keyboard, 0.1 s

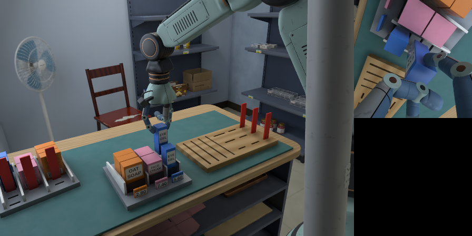R -56 348 730, 0 100 0, -53 0 85, 38, tips 0 28 102, 23 12 149, -23 12 149. Base. Camera 1378, -1 40 92, 100 3 0

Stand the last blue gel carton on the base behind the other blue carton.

> d1 f6 s1 x15
